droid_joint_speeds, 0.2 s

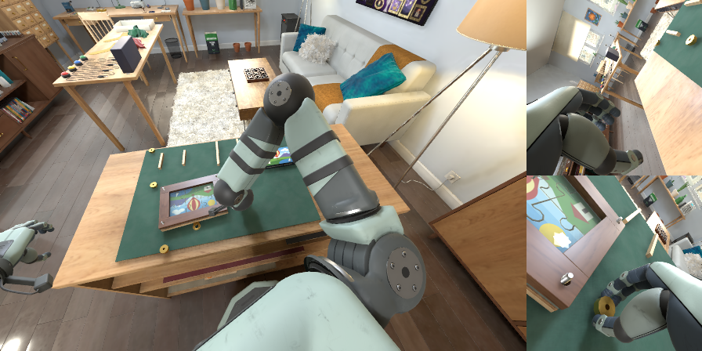R joints 119 10 43 127 64 27 41, 442 -146 24, 0 0 -100, 93 -36 0, 18, tips 13 23 104, 21 54 106, 6 54 105, -8 35 48. L joints 161 51 -5 125 1 24 -66, 523 329 158, 41 10 -91, -89 27 -37, 47, tips 12 -10 104, 17 -69 105, 3 -69 105, -11 -69 102. Torso joints 675. Base. Head -34 52. Camera 116 -40 601, 51 -34 -79, -56 -83 0

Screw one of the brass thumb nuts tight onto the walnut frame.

[0.22, 0.06, 0.08, 0.13, 0.04, -0.17, 0.00, 0.95, 0.000, 0.000, 0.000, 0.000, 0.000, 0.000, 0.000, 0.000, 0.000, 0.000, 0.000, 0.000, 0.01, 0.00, -0.01, 0.01, 0.00, 0.00, 0.00, 0.41, 0.000, 0.000, 0.000, 0.000, 0.000, 0.000, 0.000, 0.000, 0.000, 0.000, 0.000, 0.000, 0.000, 0.000, 0.000, 0.00, 0.00, 0.00]
